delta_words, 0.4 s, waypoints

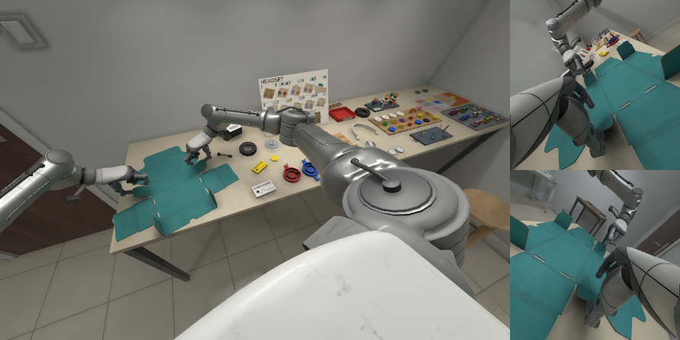R -262 582 536, -18 98 -12, -81 -22 -54, 32, tips 14 15 122, 17 80 123, 7 47 81, -11 43 71. L -472 580 394, 18 98 13, -81 22 -54, 31, tips 14 -16 122, 17 -80 124, 6 -47 80, -11 -43 71. Base. Camera 627, 0 76 65, 100 0 0

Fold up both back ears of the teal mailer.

R left 30 up 14 near 21 tipnear 4 tipleft 6 close 17t503516498i500500501m500500499r500500500 L right 31 up 13 away 20 tipaway 4 tipright 7 close 16t502484498i500500500m500499500r500500500 B500500500
